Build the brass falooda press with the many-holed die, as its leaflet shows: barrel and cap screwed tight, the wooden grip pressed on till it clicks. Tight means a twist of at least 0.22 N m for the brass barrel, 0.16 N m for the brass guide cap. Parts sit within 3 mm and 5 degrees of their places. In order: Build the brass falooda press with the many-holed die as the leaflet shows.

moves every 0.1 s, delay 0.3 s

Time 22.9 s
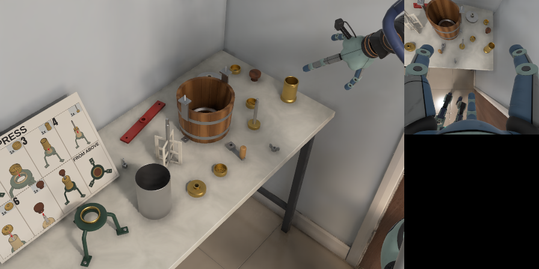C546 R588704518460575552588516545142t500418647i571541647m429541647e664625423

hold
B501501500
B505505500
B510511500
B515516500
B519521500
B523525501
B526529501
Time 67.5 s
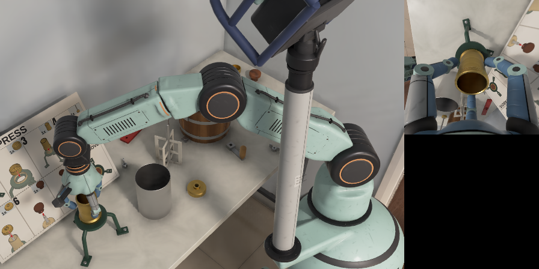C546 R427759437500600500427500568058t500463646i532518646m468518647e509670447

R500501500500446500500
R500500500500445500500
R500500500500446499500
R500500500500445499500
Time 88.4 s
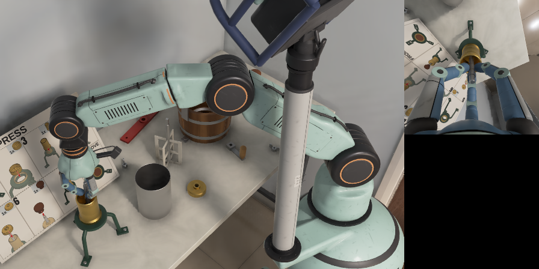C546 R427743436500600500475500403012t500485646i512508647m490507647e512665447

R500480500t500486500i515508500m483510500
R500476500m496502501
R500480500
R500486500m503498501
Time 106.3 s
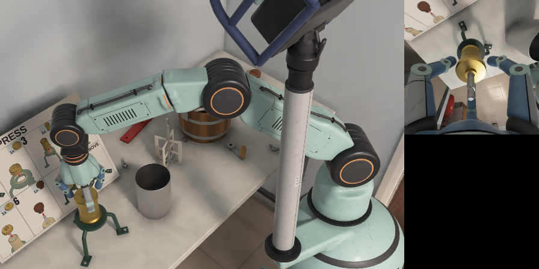C546 R427749437500600500599500489062t500461646i534520647m466519647e511667447

R500500500500505500500i496498500m500501500
R500500500500526501500t500505499i495498499m504498499
R500500500500548501500t500511498i488494496m512493496
R500500500500557500500t500517495i480490492m520487492
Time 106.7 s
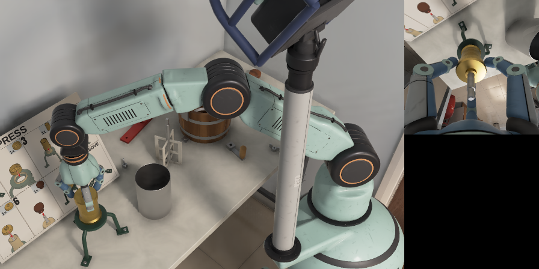C546 R427749437500600500599500487057t500462647i531517647m469518647e511667447

R500500500500559500500t500517495i479489491m522486491
R500500500500560500500
R500499500500560500500t500515495
R500499501500560500500
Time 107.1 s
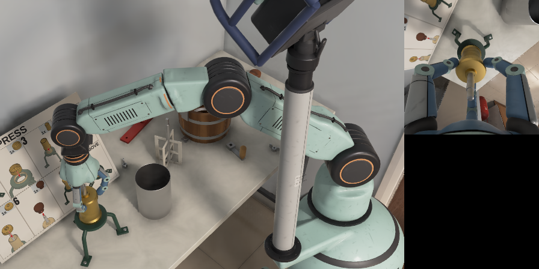C546 R427750437500600500567500426053t500465646i529516646m471518646e511667447

R500499501500559500500
R500499501500560500500
R500499501500560500500
R500499501500559500500
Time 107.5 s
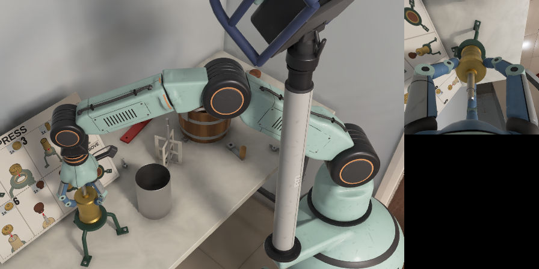C546 R427750437500600500485500401052t500465646i529516646m471519646e511667447

R501499501500560500500
R501499501500560500500
R501499501500560500500
R501499501500560500500
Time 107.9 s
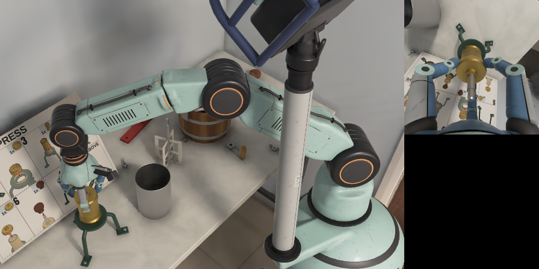C546 R426750437500600500414500450052t500465646i529516646m471519646e510667447

R501499501501560500500
R501499501501560500500
R502499501500560501500
R502499501500559501500
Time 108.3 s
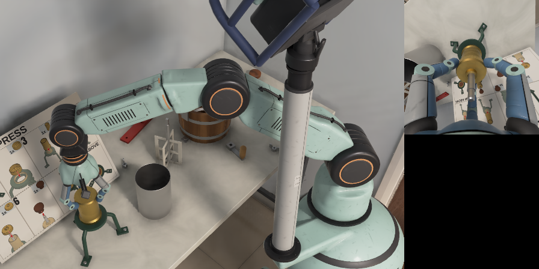C546 R426750437500600500407500537052t500465646i529516646m471519646e510668447

R501499500500559500500
R501499500500560500500
R501499500500556500500i478491492m519486492
R501499500500534500500
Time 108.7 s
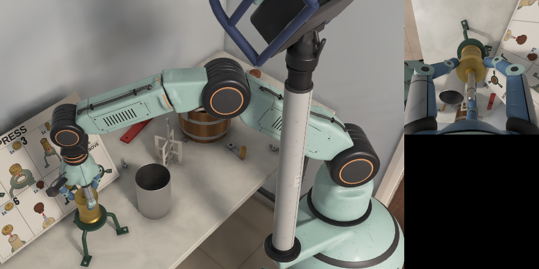C546 R426750437500600500471500596052t500465646i530516646m472519646e510667447

hold
hold
hold
R501499499t500508498i489495497m510493497
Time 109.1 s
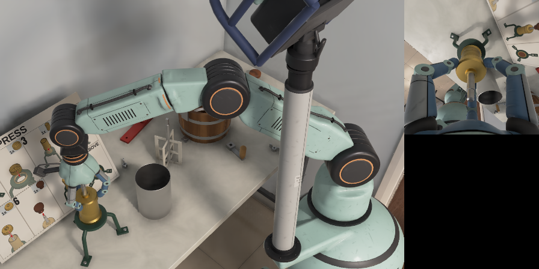C546 R426750437500600500534500594052t500465646i529516646m471519646e510667447

Rt500499500i500499500m501500500
R501499499500499500500t500498500i502501500m498501500
R501499499500495500500t500496500i503502500m497502500
R501500500500476500500m497502500
R500500500500457500500
R500500500500448500500t500500499i501500500
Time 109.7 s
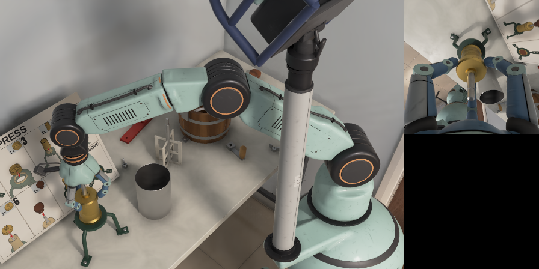C546 R427750437500600500531500595058t500462646i532518647m470520647e511667447

R500500500500445499500t500501500i502501500m498501500
R500500500500445499500t500500501m498500500
R500500500500445500500t500499501
R500500500500446500500
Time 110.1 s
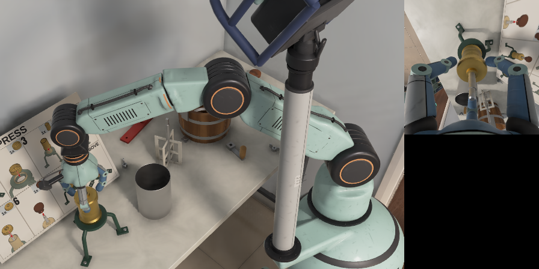C546 R427750437500600500461500592062t500461646i534519647m467521647e511667447

R500500500500446500500i500501500m499499500
R500500500500445499500
R500500500500445499500
R500500500500446500500
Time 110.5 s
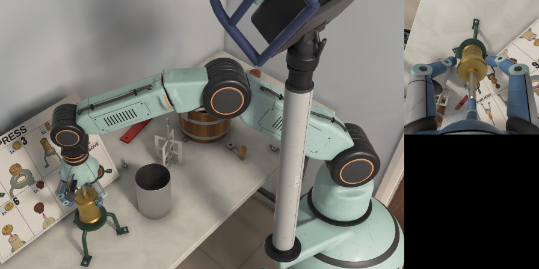C546 R427750437500600500406500534064t500460647i535519647m466521647e511667447

R500500500500446500500
R500500500500446499500
R500501500500445499500
R500500500500446500500
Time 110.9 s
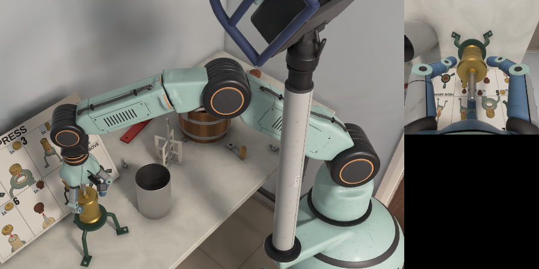C546 R427750437500600500411500454064t500460647i535520647m465520647e511667447

R500500500500446500500
R500500500500446500500
R500500500500446499500
R500500500500446499500
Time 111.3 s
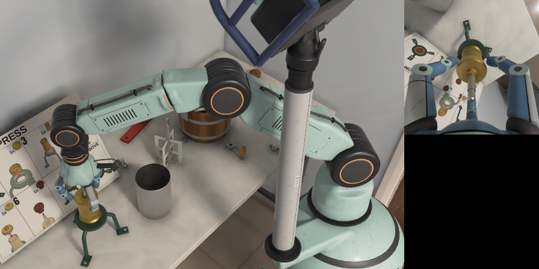C546 R427750437500600500474500403064t500460647i534520647m465520647e511667447

R500500500500445500500
R500500500500445500500
R500500500500446500500
R500500500500445500500
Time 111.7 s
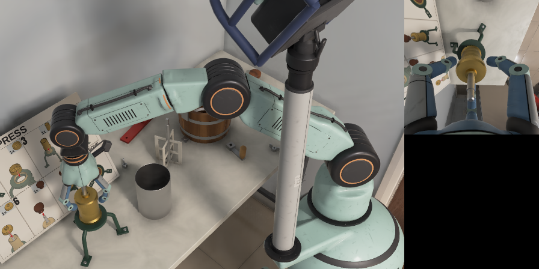C546 R427750437500600500553500415064t500460647i535520647m465520647e511667447

R500500500500449500500
R500500500500469500500
hold
hold
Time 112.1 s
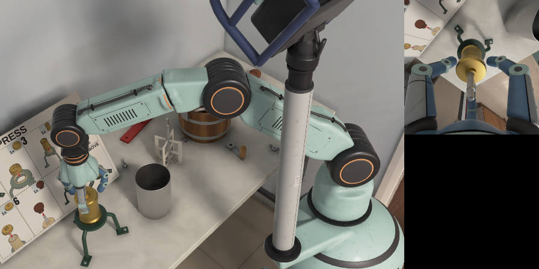C546 R427750437500600500598500480064t500460647i535520647m465520647e511667447

R500500500500500500500
hold
hold
Rt500505500i496497500m504497500
R500500500500501500500
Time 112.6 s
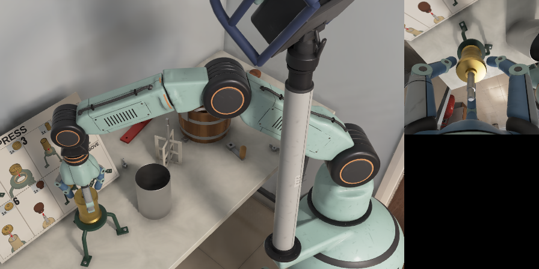C546 R427750437499600500599501489064t500460647i535520647m465520647e511667447

Rt500505500i496497500m504497500
R500500500500501500500t500499500i496498500m505498500
Rt500499500i500501500m505498500
R500500500500505500500t500507498i492496498m507496498
R500500501500526500500t500514496i484491494m515491494
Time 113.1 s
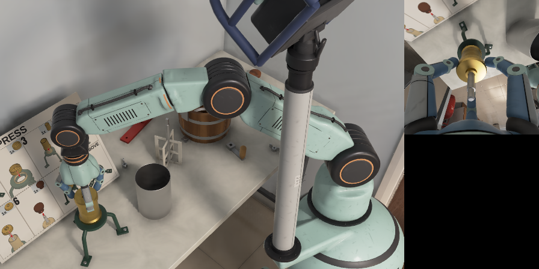C546 R427750437499600500599501488056t500463647i531518647m469518647e511667447

R500500501500547500500t500519494i478487491m521487491
R500500501500557500500
R500500501500559500500i480488492
R501499501500560500500
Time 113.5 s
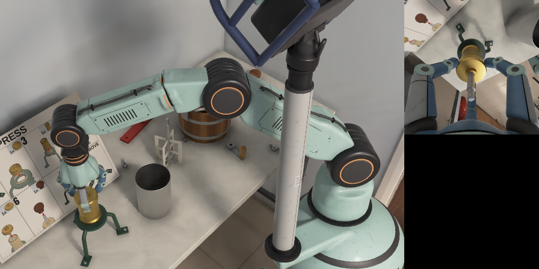C546 R427750437500600500588500452053t500465646i529517646m471517646e511667447

R501499500500560500500m521488491
R501500500500560500500
R501499501500559500500
R501499501500560500500
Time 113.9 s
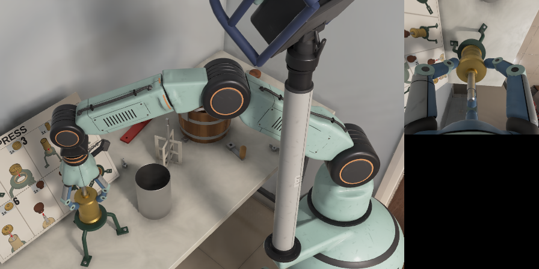C546 R426750437500600500517500401052t500465646i529518646m471517646e511667447

R501499500500559500500
R501499500500559500500
R501499500500559500500
R501499500500560500500
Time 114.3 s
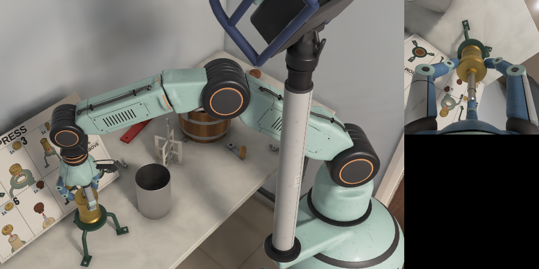C546 R426750437500600500434500425052t500466646i529518646m471518646e510667447

R501499500500559500500
R501499500501560500500
R501499500501560500500
R501499500500559501500
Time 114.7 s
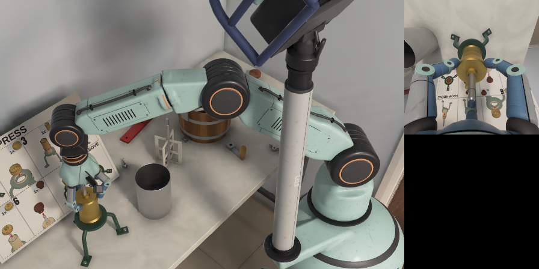C546 R426750437500600500400500504052t500466646i529518646m471518646e510667447

R501499500500560501500
R501499500500560500500
R501499500500559500500
R501499500500560500500
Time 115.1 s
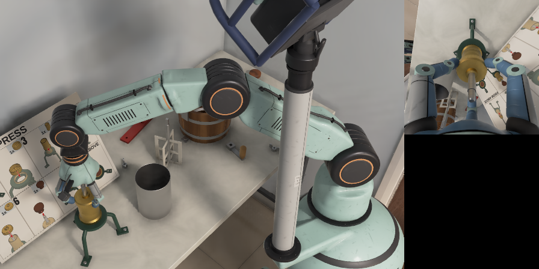C546 R427750437500600500441500581052t500466646i530518646m472518646e511667447

R500499500500555500500
R500499500501536500500
hold
R500499500500502500500
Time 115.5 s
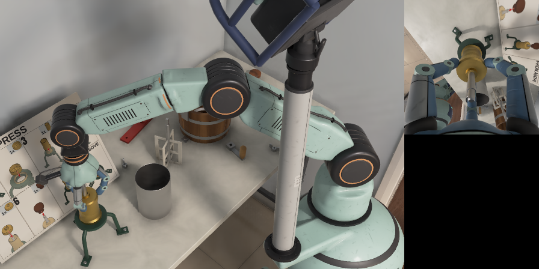C546 R427750437500600499524501597052t500465646i530518646m472518646e510667447

hold
Rt500512496i484491494m515490494
R500499500500499500500t500504499i494497499m505497499
Rt500499500i501500500m499501500
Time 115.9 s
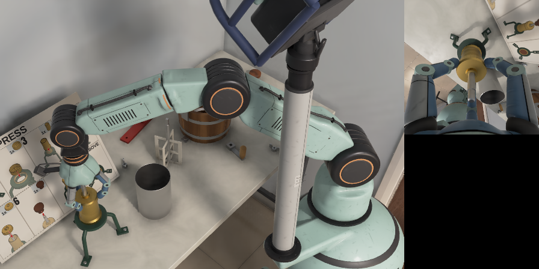C546 R427750437500600500535500594052t500465646i530518646m472517646e510667447

R500499500500499500500t500497500i503501500m498502500
R500500500500495500500t500496500i504502500m497502500
R501500500500477500500
R501500500500457500500t500499500
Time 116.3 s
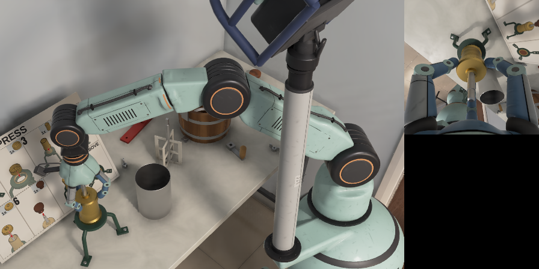C546 R427750437500600500534500594057t500463646i531519647m469519647e511667447

R500500500500447499500t500499500m497501500
R500500500500446499500i501500500
R500500500500444500500
R500500500500445500500
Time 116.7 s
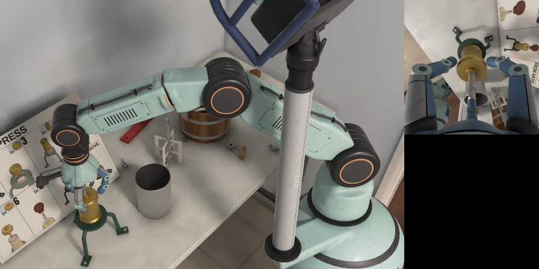C546 R427750437500600500481500598062t500461646i534520646m467520647e511667447

R500500500500445500500
R500500500500445500500
R500500500500444499500
R500500500500446499500
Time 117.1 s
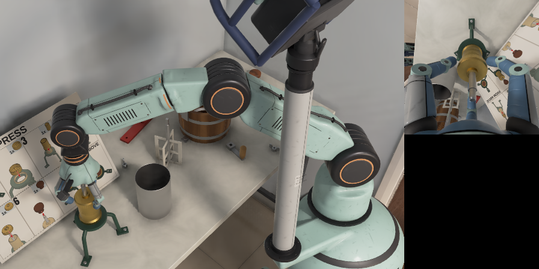C546 R427750437500600500415500553064t500460646i534520646m465520647e511667447

R500500500500446500500
R500500500500446500500
R500500500500446499500
R500500500500446499500
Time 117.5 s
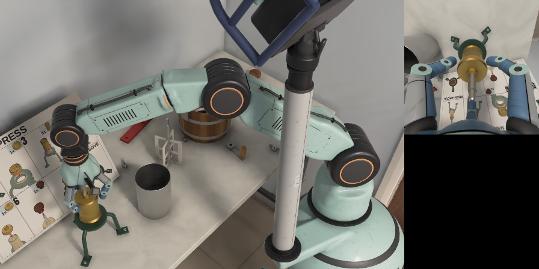C546 R427750437500600500404500472064t500460646i535520646m465520647e511667447

R500500500500445500500
R500500500500445500500
R500500500500446500500
R500500500500446500500
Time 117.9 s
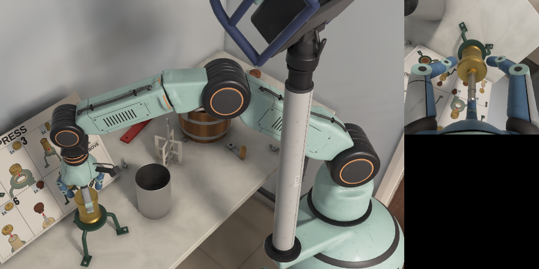C546 R427750437500600500455500411064t500460646i535520646m465520647e511667447

R500500500500445500500
R500500500500445499500
R500500500500445499500
R500501500500445500500
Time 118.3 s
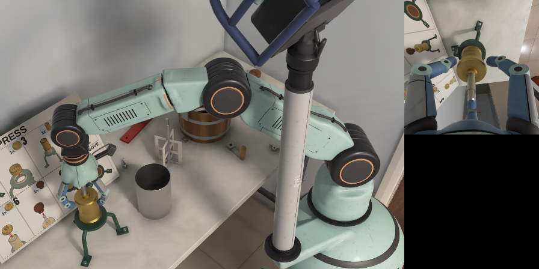C546 R427750437500600500535500406064t500460646i535520646m465520647e511667447

R500500500500446500500
R500500500500450500500
R500500500500469500500
R500500500500489500500
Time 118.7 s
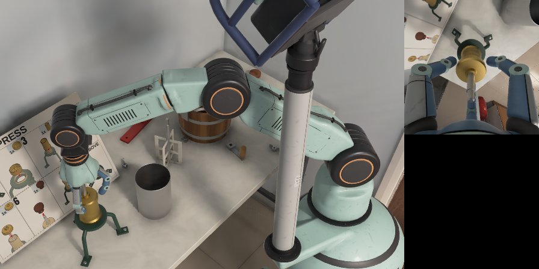C546 R427750437500600500593500462064t500460646i535520646m465520647e511667447

hold
hold
Rt500504500i496498500m504497500
R500500500500501500500
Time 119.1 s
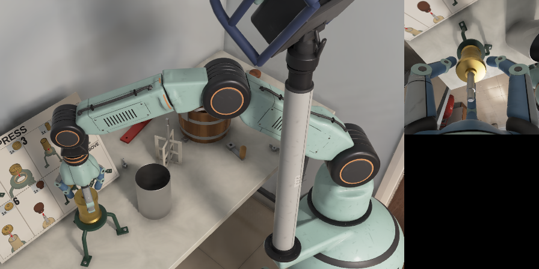C546 R427750437500600500599500490064t500460646i535520646m465520647e511667447

Rt500504500i496498500m504497500
R500500500500501500500t500499500i496498500m505497500
Ri496498500m501500500
R500500500500505500500t500501500i499499500m502499500
R500500500500524500500t500508498i492495497m509495497
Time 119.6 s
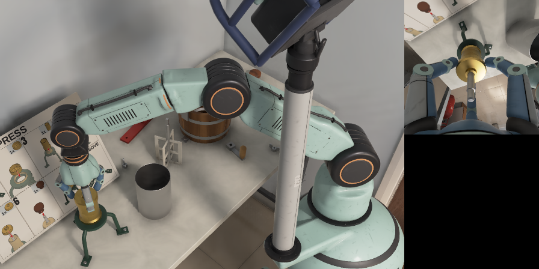C546 R427750437500600500599500489057t500463646i531518646m469518647e511667447

R500500500500544500500t500515497i484491494m517490494
R500500500500552500500t500518495i479489491m522487491
R500500500500555501500t500516495m521487491
R500500500500555501500
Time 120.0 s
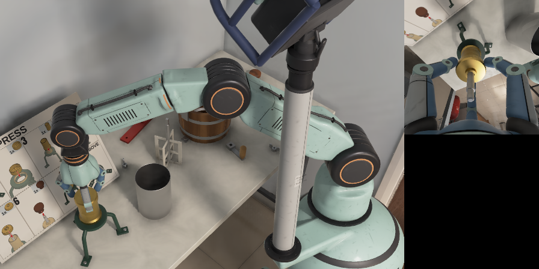C546 R427750437500600500594500465054t500464646i530516646m470518647e511667447

R500500501500554500500i480489492m520486491
R500500501500555500500
R500499501500555500500
R500499501500555500500
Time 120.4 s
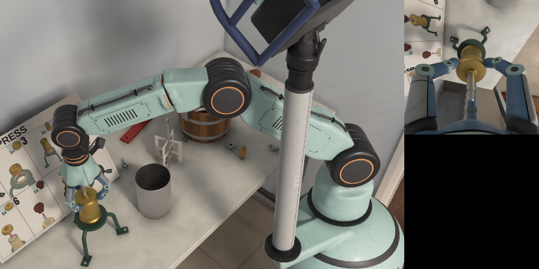C546 R427750437499600500538500408052t500465646i529516646m471518646e511667447

R500500501500555500500
R500500501500555500500
R501499501500555500500
R501499501500555500500
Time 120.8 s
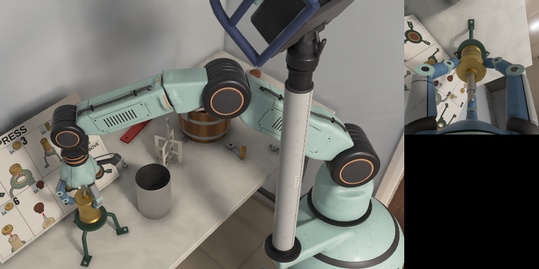C546 R427750437500600500458500409052t500465646i529516646m471518646e511667447

R501499501500555500500
R501499501500554500500
R501499501500555500500
R501499501500554500500
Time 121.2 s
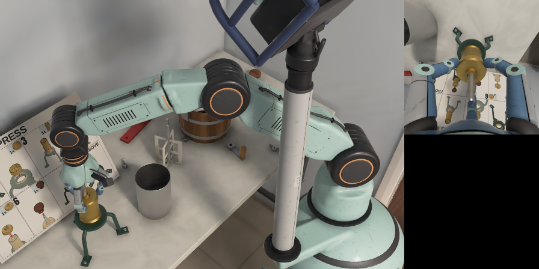C546 R426750437500600500405500469052t500465646i529517646m471519646e510667447

R502499501500554500500
R502499501500555500500
R502499500501555500500i480490492m520485491
R501499500501554500500
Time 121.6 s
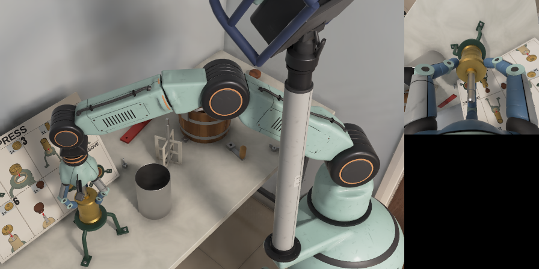C546 R426750437500600500412500548052t500465646i529516646m471519646e510668447

R501499500500554500500i478492493m518484492
R501499500500550501500
R501499500500543500500i475498492m515480492
R501499500500532500500i472504492m513476492
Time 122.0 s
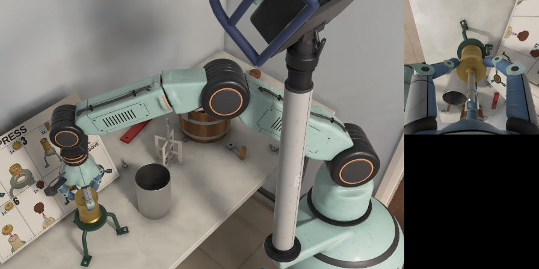C546 R427750437500600500475500597053t500465646i531514646m473520646e510668447

R501499500500523500500i471507493m510473492
R501499499500513500500i472507493m508470492
Rt500517495i474507493m507468491
R503500498
